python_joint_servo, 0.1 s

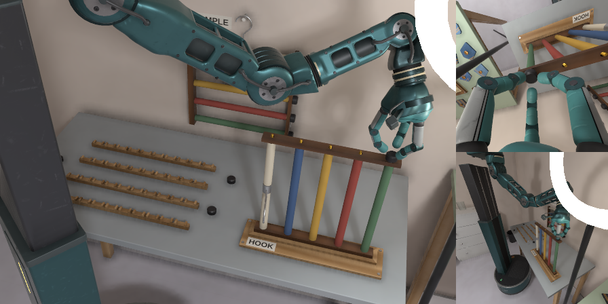R joints 25 49 65 -39 -99 -116, 552 -289 1081, 0 1 -100, 18 98 1, 23, tips 0 -21 152, 17 10 151, -17 10 152. Torso joints 806. Base. Camera -232 -743 1759, 46 61 -64, 81 -59 2
arm.servo_j([0.429, 0.848, 1.129, -0.676, -1.733, -2.017])
arm.gripper.move(0.023)
arm.move_thumb(0.000, -0.021, 0.152)
arm.move_index(0.017, 0.010, 0.151)
arm.move_middle(-0.017, 0.010, 0.152)
torso.move(0.806)
base.move(0.000, 0.000, 0.000)

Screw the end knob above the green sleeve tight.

arm.servo_j([0.463, 0.747, 1.336, -0.475, -1.561, -2.466])
arm.gripper.move(0.025)
arm.move_index(0.017, 0.010, 0.152)
arm.move_middle(-0.018, 0.010, 0.152)
